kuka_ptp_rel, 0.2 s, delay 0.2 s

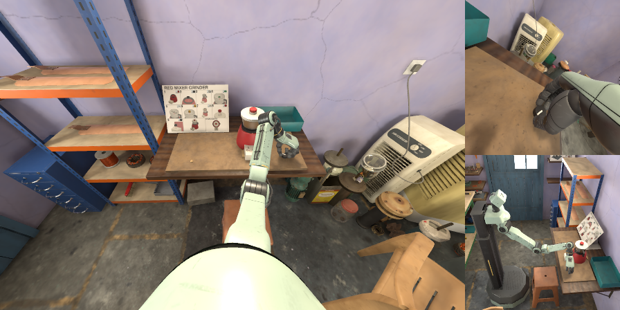R joints 14 48 67 -41 -105 68, 716 -296 46, -1 -5 -100, -12 -99 5, 23, tips 20 34 149, 31 75 150, 8 77 150, -13 48 76. Torso joints 464. Base. Head 0 46. Camera 111 0 665, 69 0 -72, 0 -100 0

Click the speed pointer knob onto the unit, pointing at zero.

PTP_REL {A1 -2.00, A2 -0.50, A3 5.49, A4 -0.22, A5 -1.98, A6 -5.40}
GRIP(8.7)
SET_ring({ring_x 0.0, ring_y 1.1, ring_z -2.0})
